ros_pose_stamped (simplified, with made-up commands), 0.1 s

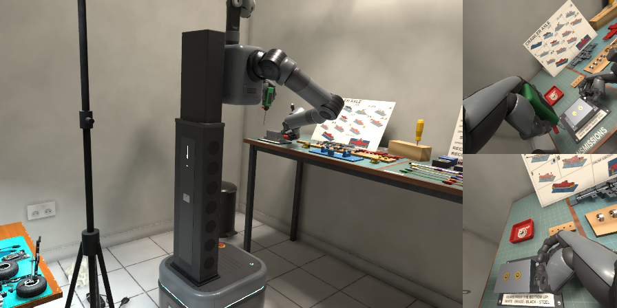R 531 54 847, -6 86 -51, 89 -19 -41, 0, tips 16 35 108, 24 53 109, 6 45 65, -13 42 58. L 501 174 1041, 1 0 -100, -98 19 0, 35, tips 18 -18 123, 26 -70 124, 6 -69 125, -16 -87 121. Base. Camera -991 -1178 1135, 66 72 -21, 75 -66 5
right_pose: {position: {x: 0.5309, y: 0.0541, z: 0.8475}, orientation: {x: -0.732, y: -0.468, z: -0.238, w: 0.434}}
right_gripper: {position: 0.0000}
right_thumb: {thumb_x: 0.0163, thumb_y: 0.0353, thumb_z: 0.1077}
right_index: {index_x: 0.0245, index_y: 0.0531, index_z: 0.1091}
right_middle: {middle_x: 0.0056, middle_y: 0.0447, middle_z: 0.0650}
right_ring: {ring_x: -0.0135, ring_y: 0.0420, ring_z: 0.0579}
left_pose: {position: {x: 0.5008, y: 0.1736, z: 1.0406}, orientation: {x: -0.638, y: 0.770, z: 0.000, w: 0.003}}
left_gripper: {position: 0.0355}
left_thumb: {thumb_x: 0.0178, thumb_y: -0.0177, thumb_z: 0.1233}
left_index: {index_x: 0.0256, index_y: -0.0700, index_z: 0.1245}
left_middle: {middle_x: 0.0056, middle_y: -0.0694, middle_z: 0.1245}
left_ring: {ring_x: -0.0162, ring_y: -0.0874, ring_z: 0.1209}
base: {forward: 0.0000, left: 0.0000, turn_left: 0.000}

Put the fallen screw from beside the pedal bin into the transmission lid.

right_pose: {position: {x: 0.5310, y: 0.0550, z: 0.8383}, orientation: {x: -0.734, y: -0.467, z: -0.239, w: 0.431}}
right_thumb: {thumb_x: 0.0184, thumb_y: 0.0398, thumb_z: 0.1058}
right_index: {index_x: 0.0245, index_y: 0.0498, index_z: 0.1072}
right_middle: {middle_x: 0.0056, middle_y: 0.0448, middle_z: 0.0649}
right_ring: {ring_x: -0.0133, ring_y: 0.0422, ring_z: 0.0586}
left_pose: {position: {x: 0.5004, y: 0.1734, z: 1.0418}, orientation: {x: -0.638, y: 0.770, z: 0.000, w: 0.003}}
left_gripper: {position: 0.0202}
left_thumb: {thumb_x: 0.0220, thumb_y: -0.0551, thumb_z: 0.1112}
left_index: {index_x: 0.0237, index_y: -0.0463, index_z: 0.1163}
left_middle: {middle_x: 0.0056, middle_y: -0.0550, middle_z: 0.1192}
left_ring: {ring_x: -0.0162, ring_y: -0.0871, ring_z: 0.1209}
